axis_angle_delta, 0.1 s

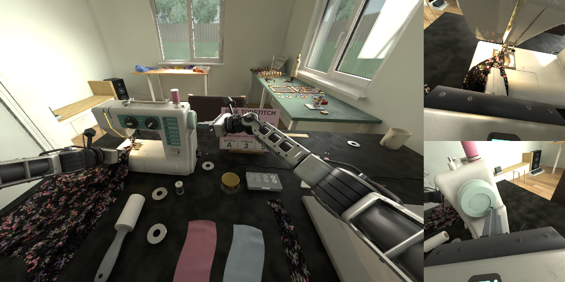R 638 107 202, 33 91 -25, 94 -34 0, 0. L 570 448 94, 87 0 -50, -3 -100 -5, 0. Base. Head 6 34. Camera 127 8 478, 82 8 -56, 10 -99 0

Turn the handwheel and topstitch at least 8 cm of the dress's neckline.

right position: 1.5 0.5 1.8; rotation: -0.77 0.18 -0.61 0.4; gripper: 0.0
left position: 0.2 0.0 -0.1; rotation: -0.78 0.58 -0.24 0.1; gripper: 0.0
base: 0.0 0.0 0.0
head: 0.0 -0.1
